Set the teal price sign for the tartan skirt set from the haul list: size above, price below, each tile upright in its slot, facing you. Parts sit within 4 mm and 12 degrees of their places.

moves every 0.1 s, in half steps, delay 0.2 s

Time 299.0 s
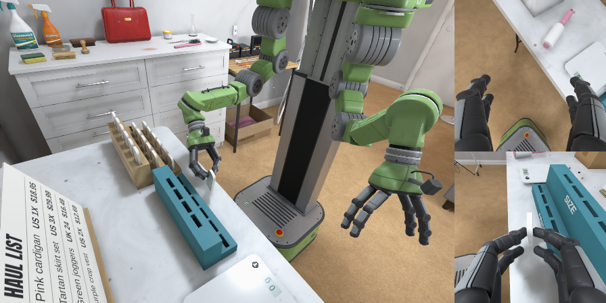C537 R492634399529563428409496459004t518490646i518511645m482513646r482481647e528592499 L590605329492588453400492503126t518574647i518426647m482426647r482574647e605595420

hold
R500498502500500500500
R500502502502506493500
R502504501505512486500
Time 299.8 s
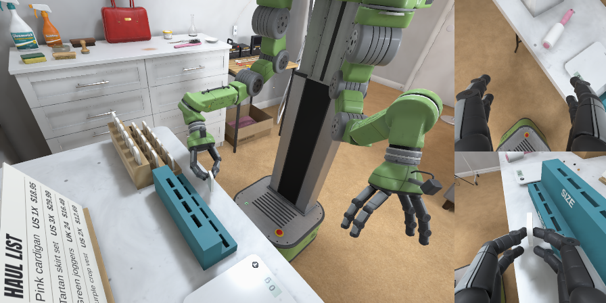C537 R492635399529563428406503465004t518490646i518511645m482513646r482481647e528592499 L590605329492588453400492503126t518574647i518426647m482426647r482574647e605595420

hold
R500498502
hold
hold
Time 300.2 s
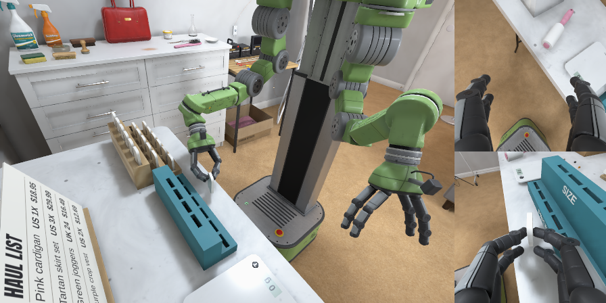C537 R493636399529563428406504465004t518490646i518511645m482513646r482481647e528592499 L590605329492588453400492503126t518574647i518426647m482426647r482574647e605595420

R502508500498500499500
R501516498496500499500
R502522500496502499500
R500524502496502499500
R500520502
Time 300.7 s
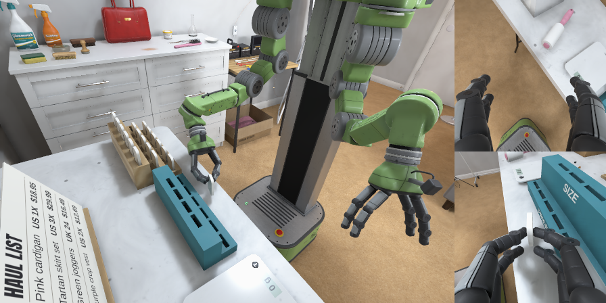C537 R493640398529561427406504466004t518490646i518511645m482513646r482481647e528593499 L590605329492588453400492503126t518574647i518426647m482426647r482574647e605595420

R500516502
R500508502
R500506502
hold
